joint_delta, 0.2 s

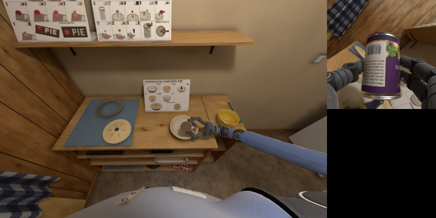R joints 23 65 -65 104 -3 54 92, 566 -196 149, 9 99 13, 73 -16 66, 59, tips 0 -41 176, 15 40 178, -15 41 178. Torso joints 862. Base. Head 0 49. Camera 133 -9 835, 66 0 -75, 0 -100 -1

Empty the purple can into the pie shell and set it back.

R553529466532447438389485t500521494i500483497m500483496 B500500500 E500500
